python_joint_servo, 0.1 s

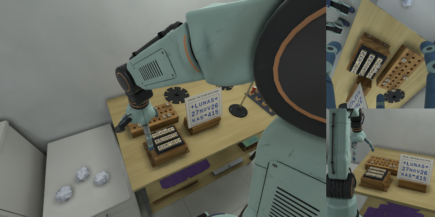R joints -16 3 116 -5 48 19, 390 107 232, 9 0 -100, 100 1 9, 142, tips 0 -82 146, 72 41 147, -71 41 146. Torso joints 275. Base. Camera 45 178 705, 63 -28 -73, -41 -91 0
arm.servo_j([-0.287, 0.061, 2.025, -0.092, 0.839, 0.335])
arm.gripper.move(0.142)
arm.move_thumb(0.000, -0.082, 0.146)
arm.move_index(0.072, 0.041, 0.147)
arm.move_middle(-0.071, 0.041, 0.146)
torso.move(0.275)
base.move(0.000, 0.000, 0.000)

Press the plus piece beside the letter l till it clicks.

arm.servo_j([-0.318, 0.052, 2.031, -0.089, 0.846, 0.363])
arm.move_index(0.071, 0.041, 0.147)
arm.move_middle(-0.071, 0.041, 0.147)
